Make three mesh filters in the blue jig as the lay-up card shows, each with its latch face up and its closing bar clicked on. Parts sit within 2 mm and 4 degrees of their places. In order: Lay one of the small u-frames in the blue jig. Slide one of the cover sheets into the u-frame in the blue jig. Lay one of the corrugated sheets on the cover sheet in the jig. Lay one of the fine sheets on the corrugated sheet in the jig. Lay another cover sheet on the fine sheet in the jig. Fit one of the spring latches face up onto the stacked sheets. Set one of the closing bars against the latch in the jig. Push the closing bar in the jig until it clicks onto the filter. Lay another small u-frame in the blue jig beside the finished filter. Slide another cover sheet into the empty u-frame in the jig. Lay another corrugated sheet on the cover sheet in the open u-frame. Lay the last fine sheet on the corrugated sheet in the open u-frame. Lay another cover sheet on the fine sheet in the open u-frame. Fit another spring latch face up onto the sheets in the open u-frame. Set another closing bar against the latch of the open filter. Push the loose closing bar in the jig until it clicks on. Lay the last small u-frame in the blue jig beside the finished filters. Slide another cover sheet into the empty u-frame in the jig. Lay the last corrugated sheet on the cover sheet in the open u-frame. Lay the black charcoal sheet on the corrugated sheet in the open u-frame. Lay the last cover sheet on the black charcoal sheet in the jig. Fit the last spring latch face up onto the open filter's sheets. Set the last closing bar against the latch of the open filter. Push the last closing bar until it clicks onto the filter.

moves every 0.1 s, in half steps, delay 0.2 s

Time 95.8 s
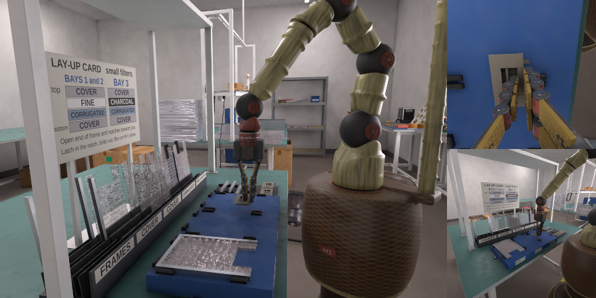C510 R521579462500600502598501482007e588432484

R524500366496496499500
R523500368
R523502372496496499500
R519506384
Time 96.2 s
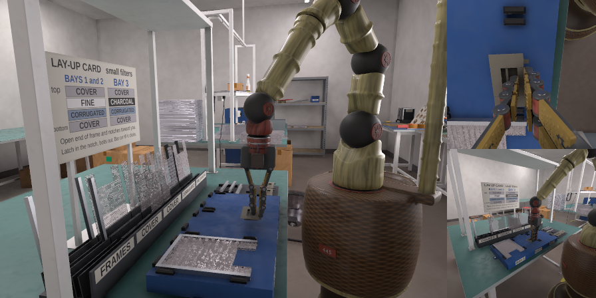C510 R525579437500600502599501484007e586434474

R517512397
R515514409
R514516421
R511512439
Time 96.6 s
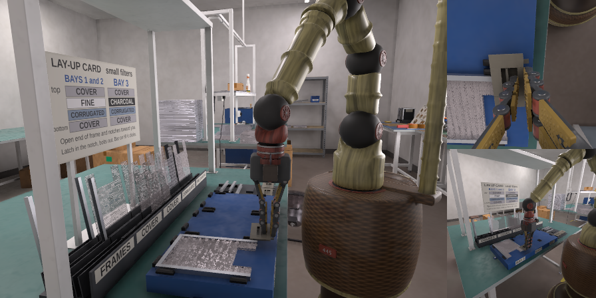C510 R529582411500600502599501486007e582438462

R506510458
R503504480
hold
hold
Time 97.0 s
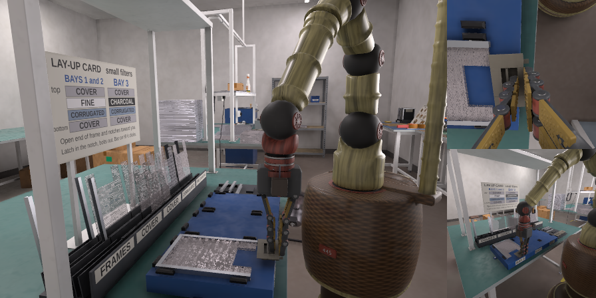C510 R530585402500600501599501486007e581441456

hold
hold
hold
hold
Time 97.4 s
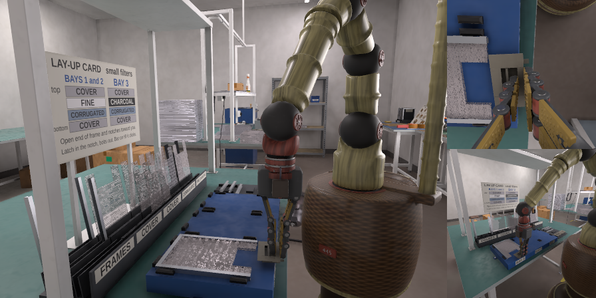C510 R530585402500600501599500486007e581441457

R497496504
hold
hold
hold
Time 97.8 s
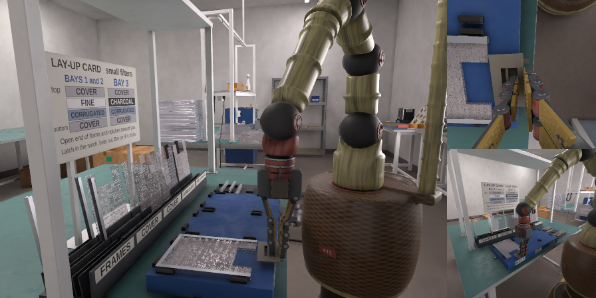C510 R530585402500600501599500486007e581441457

hold
R500500500500496498500
R499502496501494496500
R495504493500494498500
R493504493498494500500
R492502497498494500500
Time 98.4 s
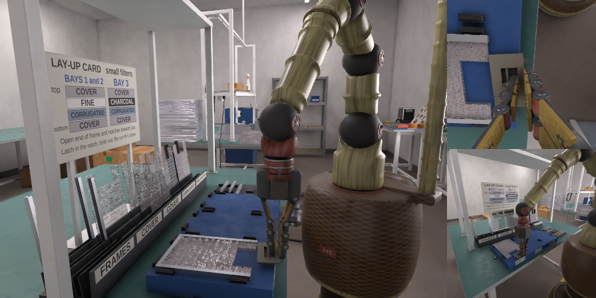C510 R530585401501600501599499489007e579442455

R492500499
R490500501
R490500503
R490498503
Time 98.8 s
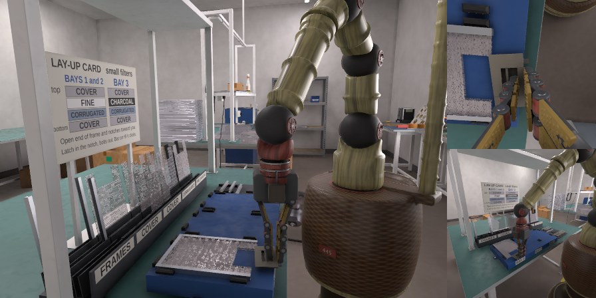C510 R528587400502600501600498492007e578443454

R492500503
R493500503
R497500506
R499498510
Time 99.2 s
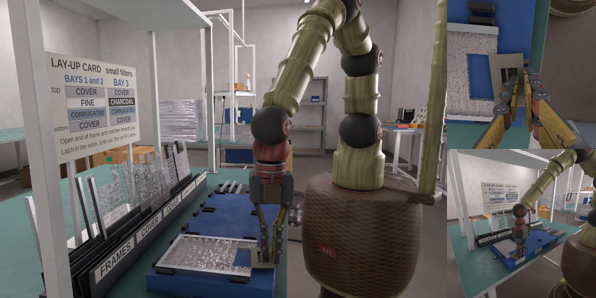C510 R526587400502600500600498492007e576444454

R497498510
R493496507
R490496503500504500500
R488498500500508500500
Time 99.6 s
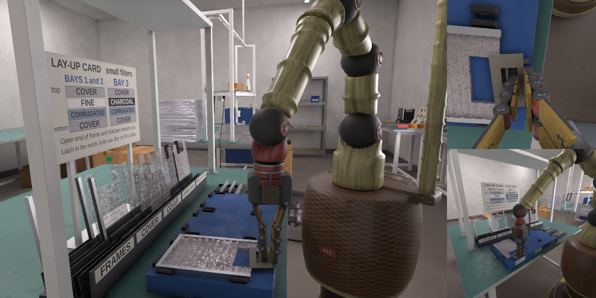C510 R525587401502600500600499492007e576443454

R490498501500508500500
R490496503500508500500
R488496502500508502500
R488496500500508502500
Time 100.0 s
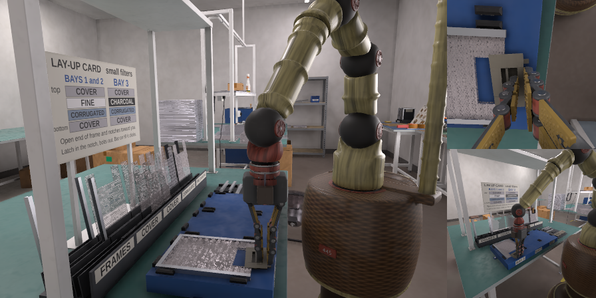C510 R523588401502600501599498487007e575444454

R488496500500506500500
R488496502500506500500
R489498504
R489496504500504500500
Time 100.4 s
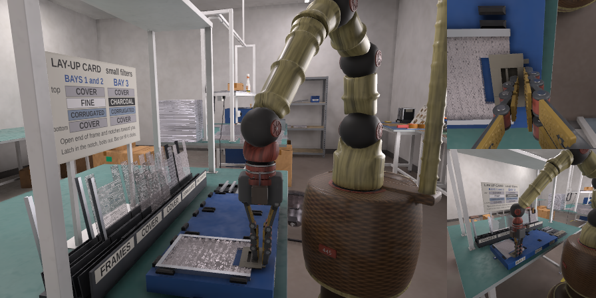C510 R520587401501600501598499481007e573445453

R489496504
R489496504
R489498504
R490498503
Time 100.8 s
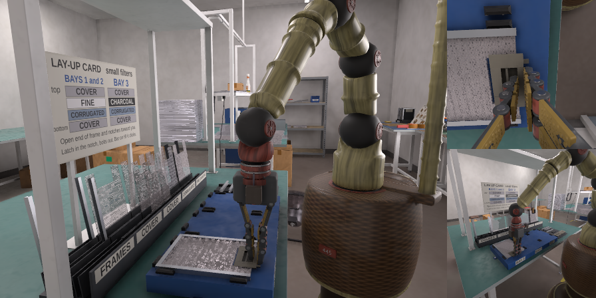C510 R517588401501600501598499479007e572445453

hold
hold
hold
hold
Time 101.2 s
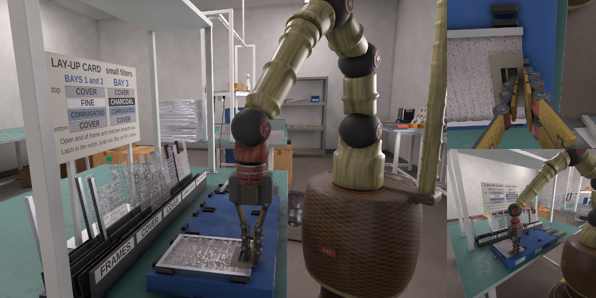C510 R516588401501600501598499479007e571446453

R499498504500500500510
R499498504500500500505
hold
hold
hold
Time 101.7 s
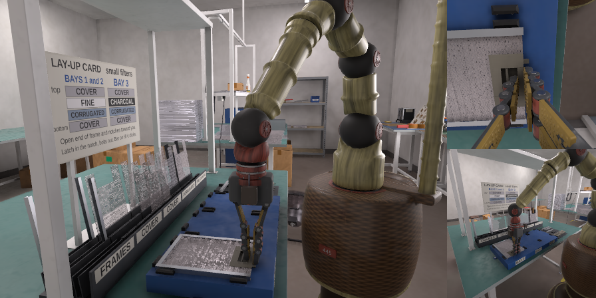C510 R516588401501600501598499479011e571446453

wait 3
R500488502
R500478502
R500464502
R501454504
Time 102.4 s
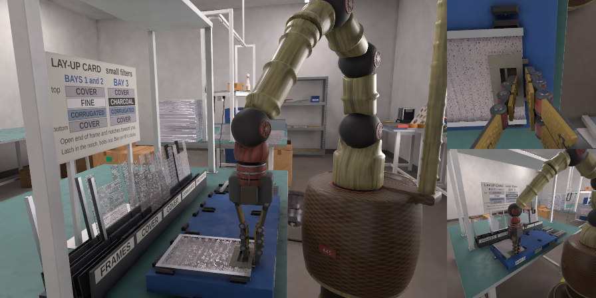C510 R516587401501600501598499479012e572445454

R500436514500508500500
R498430530500518500503
R493446560498534500500
R491476588500548500505
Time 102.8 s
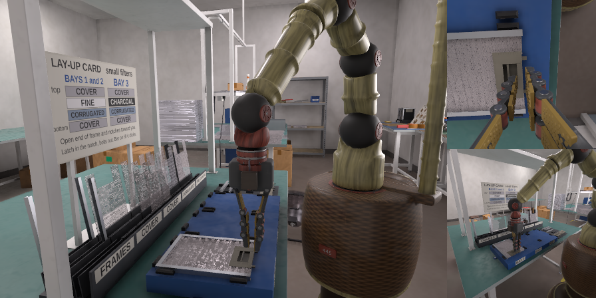C510 R516574404501600501596499474012e577439459

R488494609500562500500
R486498621500572500507
R485498629502576500500
R485498633502578500503
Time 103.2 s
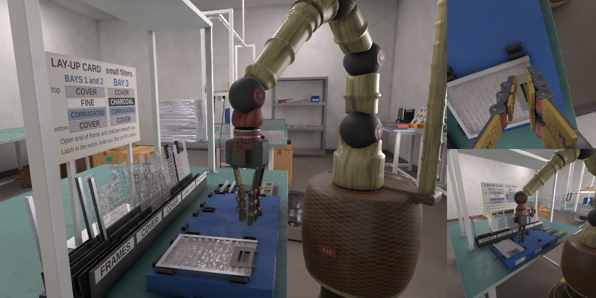C510 R514572425501600499577499436019e581435471

R485498633502578500500
R486498633502578500500
R486498633502580500500
R486498633502580500503
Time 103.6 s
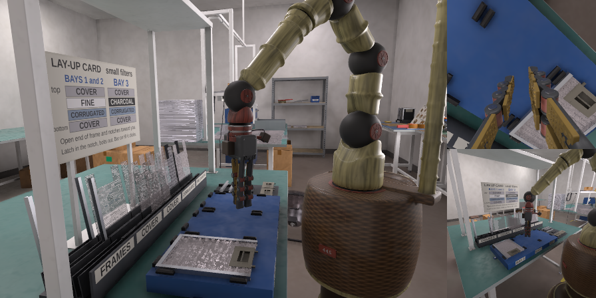C510 R511571453500600499530499405022e584432482

R485498633504582501500
R485498631504586501500
R485498629502588500500
R488496626502588500500
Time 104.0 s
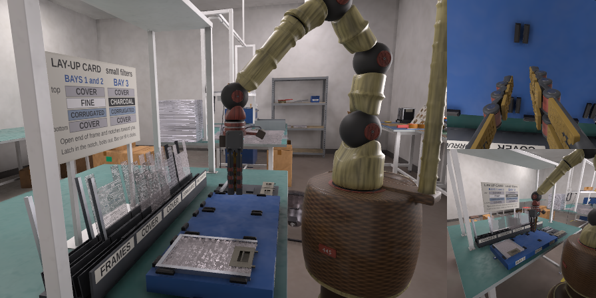C510 R508572481500600499470499405025e585431490

R488496624504586499500
R487496619504586499500
R487498619502588500500
R489498618502586500500
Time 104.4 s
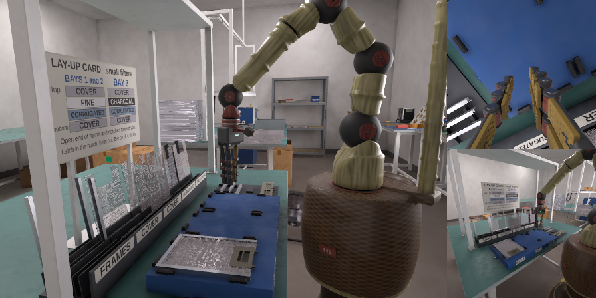C510 R506571503501600499424500435025e583432498

R488496611504580501500
R489500603504574501500
R489510602502562500500
R491522602502548500500
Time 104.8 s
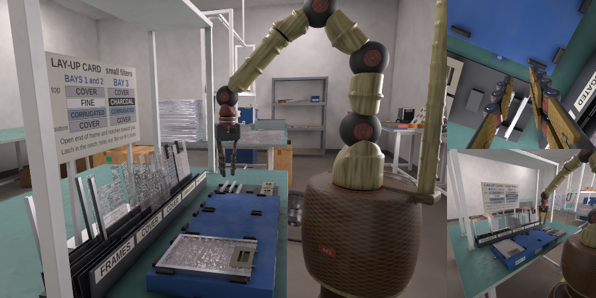C510 R503571527500600499401500490025e579434506

R490532594502530500500
R491536577504514501500
R494530556
R497520536
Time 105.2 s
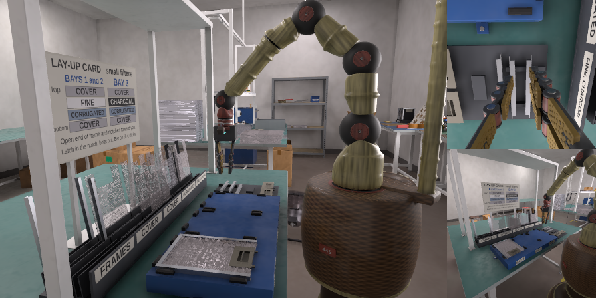C510 R502577548500600499402500521025e572438515

R499508518
hold
hold
hold
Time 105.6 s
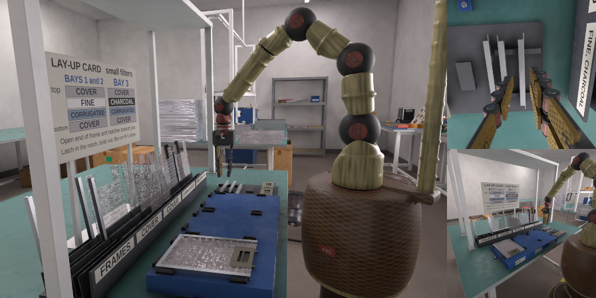C510 R501581554500600500402500521025e569440518

hold
hold
R504496499
hold
hold
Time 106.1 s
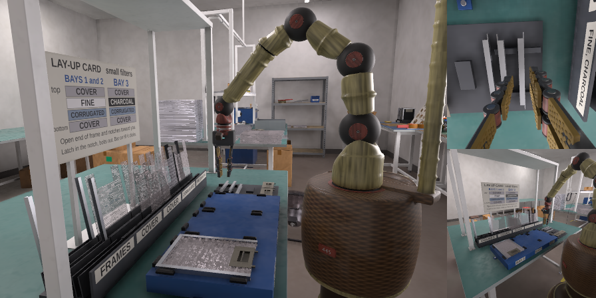C510 R501581554500600500402500521025e569440518

hold
R502512502
R503528507500502500497
R503540508
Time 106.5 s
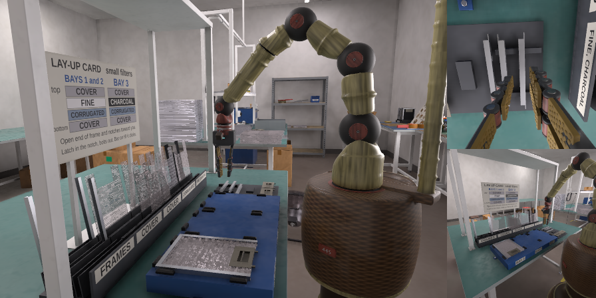C510 R501583554500600500402500521025e569441518

R501540510
R501536504
R502528500
R502514498
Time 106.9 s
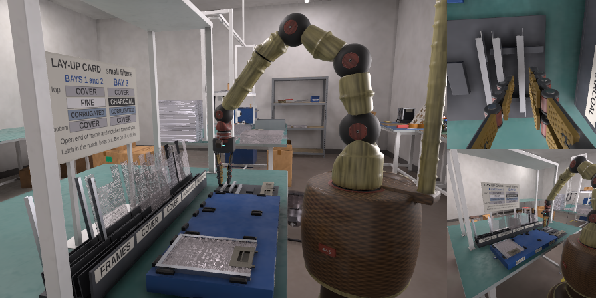C510 R501591556500600500402500522022e564445521

hold
hold
R504496501500502500485
hold
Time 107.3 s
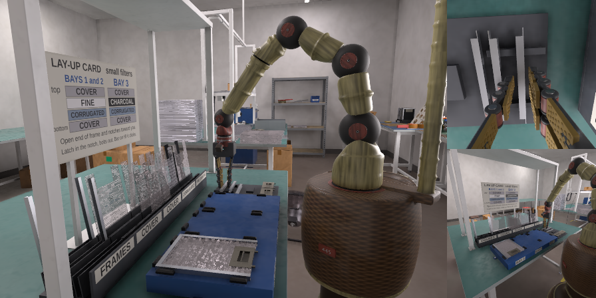C510 R501593556500600500402500522022e563446522

hold
hold
hold
hold
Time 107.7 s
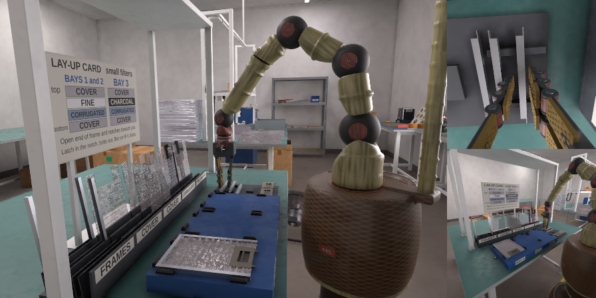C510 R501593556500600500403500523015e563446522

hold
hold
hold
R502496500500500502497
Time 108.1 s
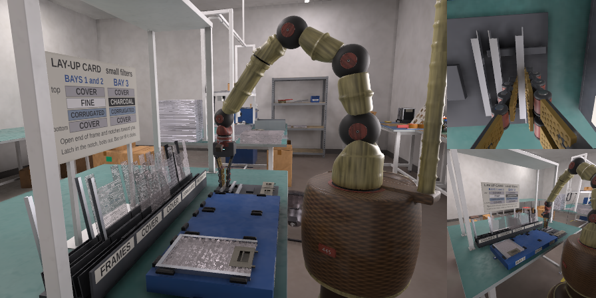C510 R501593556500600500403500523009e563446522

hold
hold
hold
hold
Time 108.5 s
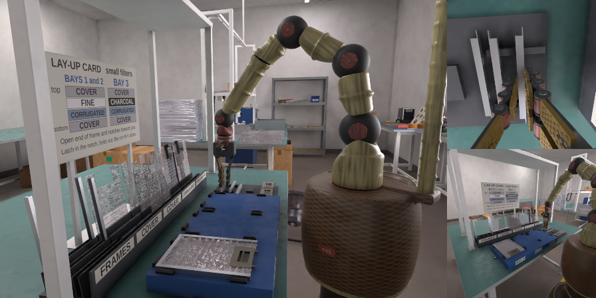C510 R501593556500600500403500523009e564446522

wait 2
R502480498
R502460498500498500500
R503436494500496500500
R505428482500490500500
R509446455500474500500
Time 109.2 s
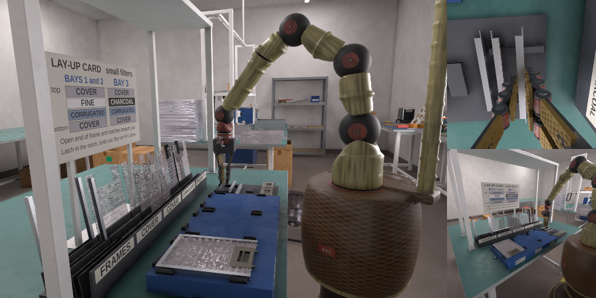C510 R501584555500600500402500521009e567443520

R515474427500458500500
R518494404498444498500
R518498389498434498500
R522498380498428500500
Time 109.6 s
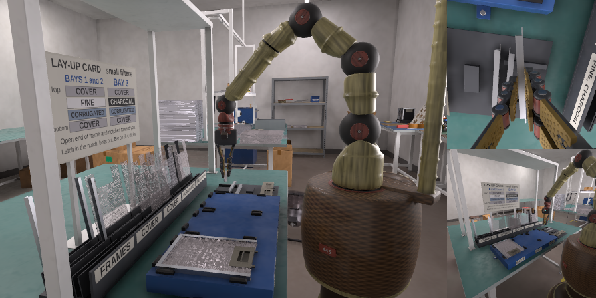C510 R504579538500600500401500487009e573437512

R523498374498426500500
R525498372498424500500
R523498370498422500500
R523498372498422500500
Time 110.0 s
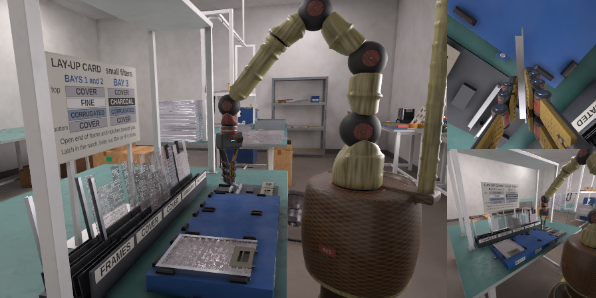C510 R507579515500600501418501443009e578434501

R523498372498422500500
R523498372496420499500
R523498372496418499500
R523498374496416499500
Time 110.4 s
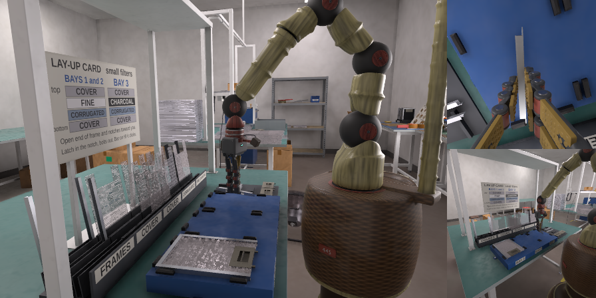C510 R511579485500600501469501405009e582433492

R522498378498416500500
R521498382498414500500
R521498386496414499500
R519498387496414499500
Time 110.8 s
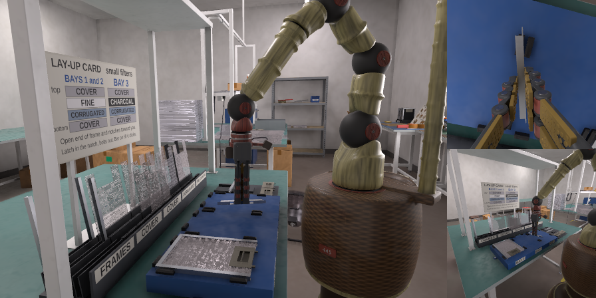C510 R516580460500600501530501405009e583433484

R518496389498414500500
R517498395498418500500
R516498401498424500500
R515500411496434497500
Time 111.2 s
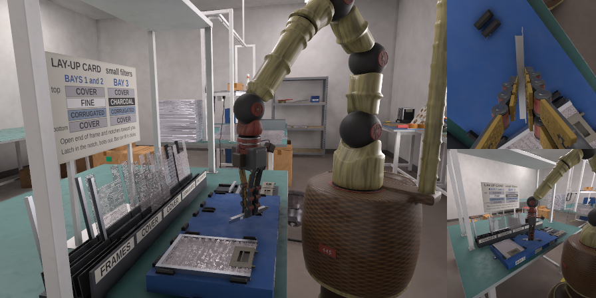C510 R519580437500600502579501438009e582435475

R514500417496442497500
R512506417498454500500
R513510413498468500500
R514514415498480500500
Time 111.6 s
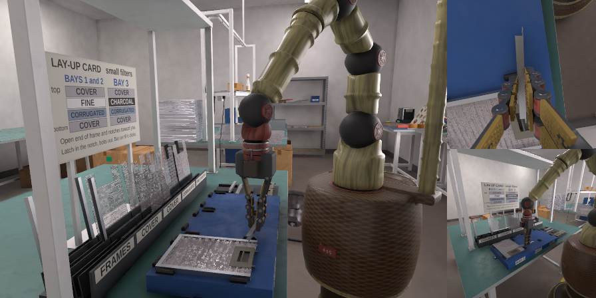C510 R521580421501600501595500470009e580437466

R513516425498490500500
R510514445
R506508462
R503502482
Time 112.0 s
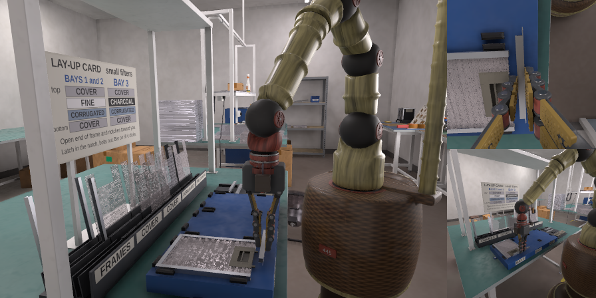C510 R524584405501600502598500479009e577441457

hold
hold
hold
R500496502498500500500
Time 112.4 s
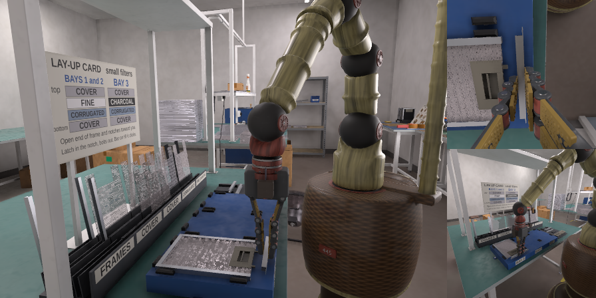C510 R524585402501600501598500479009e577442456

hold
R498500498
R496504489
R494508487
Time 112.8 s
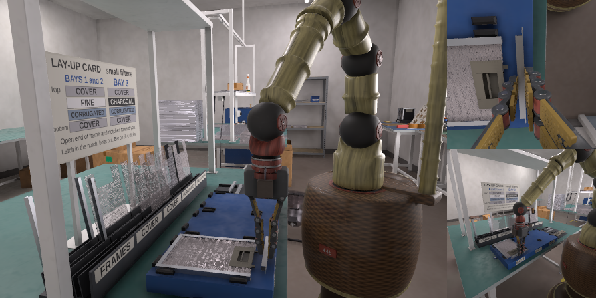C510 R524585402501600500598499479009e577442456

R495508491
R498506498
R500504500
R500504502
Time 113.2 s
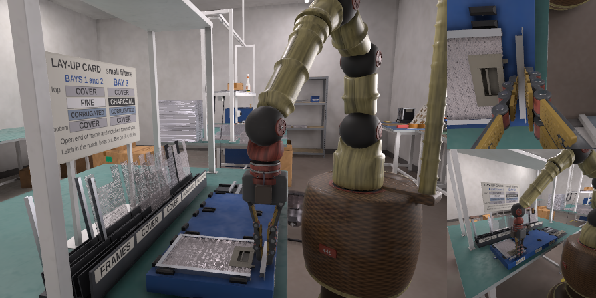C510 R523587399501600501598499479009e575444453

hold
hold
R500498502500500500507
hold
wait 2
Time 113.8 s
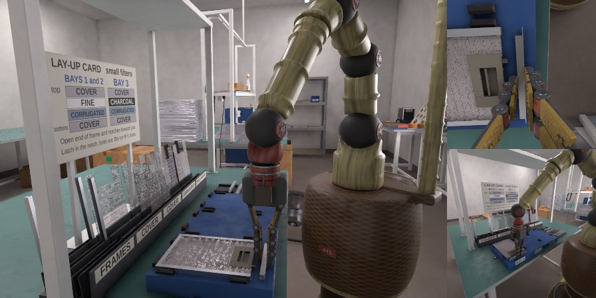C510 R523588399501600500598499479009e575444453

hold
hold
hold
hold
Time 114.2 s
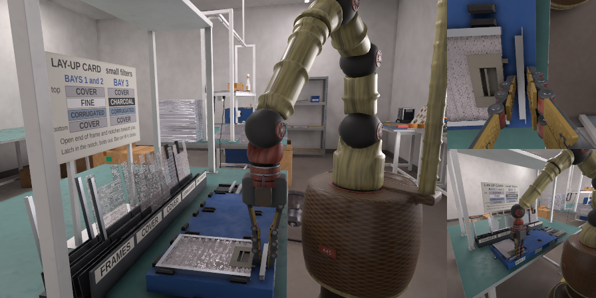C510 R523588399501600500598499479016e574444453

hold
hold
R499496506
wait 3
R504482501
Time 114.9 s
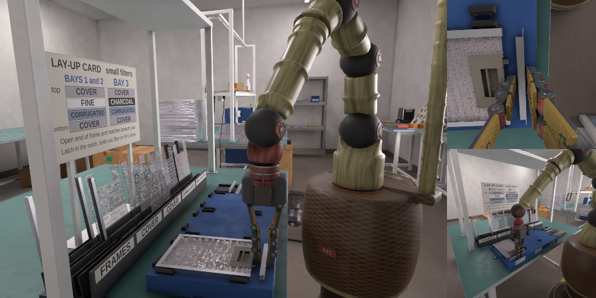C510 R523588400501600500598499479016e575444453

R508470501
R525474498
R539494496500500500484
R531514496
